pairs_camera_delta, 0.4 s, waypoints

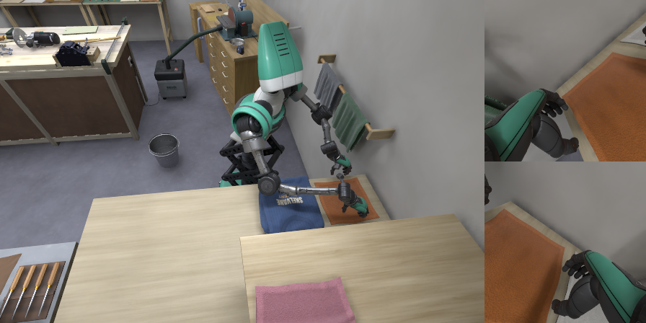R 540 240 1165, 0 64 77, 100 -2 1, 56, tips 15 11 125, 21 82 126, 4 82 125, -13 83 122, -27 85 109. L 537 64 1311, 1 64 77, -100 3 -1, 55, tips 15 -12 124, 21 -82 125, 4 -82 125, -13 -82 121, -28 -85 109. Base. Camera 1126, 2 -64 -77

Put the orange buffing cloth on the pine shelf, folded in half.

R: position x=+51 y=+42 z=+38 rotation rx=-0.1 ry=-4.9 rz=-5.0 grip=+1 thumb thumb_x=+0 thumb_y=+0 thumb_z=+0 index index_x=+0 index_y=+0 index_z=+0 middle middle_x=+0 middle_y=-1 middle_z=+0 ring ring_x=+0 ring_y=+0 ring_z=+0 little little_x=+0 little_y=+0 little_z=+0 | L: position x=+21 y=+45 z=+36 rotation rx=+0.0 ry=-5.2 rz=-5.1 thumb thumb_x=+0 thumb_y=+0 thumb_z=+0 index index_x=-1 index_y=+0 index_z=+0 middle middle_x=+0 middle_y=+0 middle_z=+0 ring ring_x=+0 ring_y=+0 ring_z=+0 little little_x=+0 little_y=+1 little_z=+0 | base forward=+0 left=+0 turn_left=+0.0
